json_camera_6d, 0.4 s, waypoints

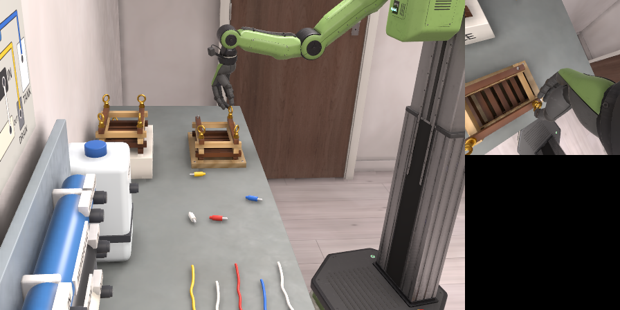R -15 -174 1852, 32 95 -3, -51 20 84, 25, tips 15 27 125, 24 67 126, 6 67 126, -10 40 66. Base. Camera 784, 5 -90 -43
{"arm": {"position": [-0.015, -0.174, 1.852], "rotation": [-0.797, 0.257, -0.546, -0.510, 0.199, 0.837], "gripper": 0.025, "thumb": [0.015, 0.027, 0.125], "index": [0.024, 0.067, 0.126], "middle": [0.006, 0.067, 0.126], "ring": [-0.010, 0.040, 0.066]}, "base": [0.000, 0.000, 0.000]}

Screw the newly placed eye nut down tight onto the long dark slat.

{"arm": {"position": [-0.018, -0.170, 1.844], "rotation": [-0.029, 0.451, -0.892, -0.837, 0.477, 0.268], "gripper": 0.025, "thumb": [0.015, 0.027, 0.125], "index": [0.023, 0.067, 0.126], "middle": [0.007, 0.067, 0.126], "ring": [-0.010, 0.040, 0.066]}, "base": [-0.001, 0.000, 0.001]}
